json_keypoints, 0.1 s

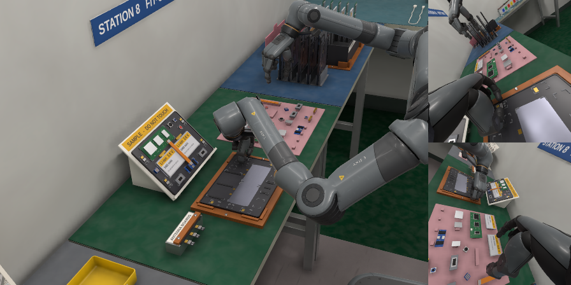R 546 -308 146, 0 0 -100, 68 74 0, 39, tips 17 8 124, 27 84 125, 6 44 75, -13 40 67. L 562 13 16, -1 -1 -100, -8 100 -1, 4, tips 17 -31 108, 25 -61 109, 6 -44 74, -13 -40 66. Base. Camera 184 1219 869, 31 -79 -53, -94 -34 -5
{"right": {"points": [545.3, -307.8, 265.9, 525.7, -329.9, 145.8, 565.8, -286.0, 145.9], "thumb": [17.2, 8.0, 123.5], "index": [26.9, 83.9, 125.3], "middle": [5.6, 44.0, 75.1], "ring": [-13.1, 40.2, 67.2]}, "left": {"points": [562.7, 14.7, 135.6, 560.5, 25.1, 15.4, 562.5, 0.8, 15.8], "thumb": [17.3, -31.2, 107.9], "index": [25.2, -60.5, 108.7], "middle": [5.6, -43.6, 73.7], "ring": [-13.1, -40.1, 65.9]}, "base": [0.0, 0.0, 0.000]}

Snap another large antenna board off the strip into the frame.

{"right": {"thumb": [17.0, 7.6, 123.1], "index": [26.9, 84.6, 125.3], "middle": [5.6, 44.0, 75.5], "ring": [-13.1, 40.3, 67.2]}, "left": {"points": [562.9, 14.6, 140.9, 560.6, 25.1, 20.8, 562.7, 0.5, 21.1], "thumb": [17.5, -31.3, 107.9], "index": [24.8, -60.6, 108.7], "middle": [5.6, -43.9, 74.5], "ring": [-13.4, -40.0, 65.9]}}
